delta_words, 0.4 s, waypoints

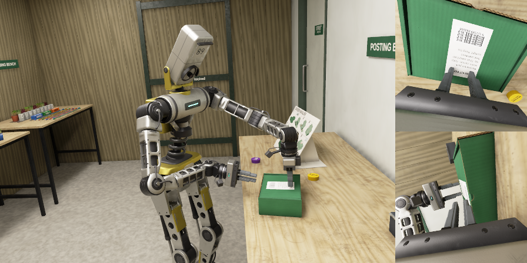R 202 570 1298, 94 17 -29, -17 98 5, 12. L 350 581 1253, 4 100 -1, 28 0 96, 34. Base. Camera 1476, -2 25 97, 100 8 0

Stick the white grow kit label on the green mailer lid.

R left 17 up 19 away 5 tipaway 0 L left 25 down 10 away 8 tipaway 0 B500500500
